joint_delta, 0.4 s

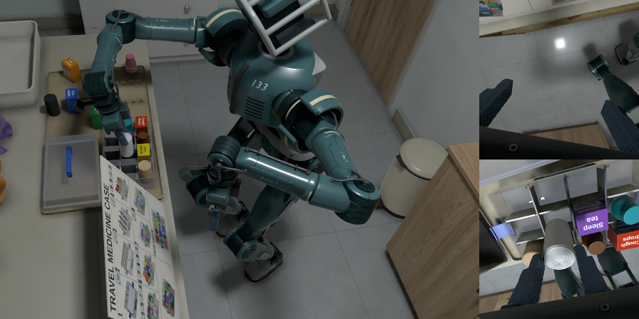R joints 94 33 -85 90 -74 98 -96, 457 -120 954, -20 9 -98, -42 -91 0, 38. L joints 124 62 -106 116 111 -97 7, 381 269 1022, 0 0 -100, -72 -69 0, 110. Torso joints 325. Base. Camera 783 780 2008, -42 -48 -77, -82 57 9

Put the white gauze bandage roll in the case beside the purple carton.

R449507478513456451492497
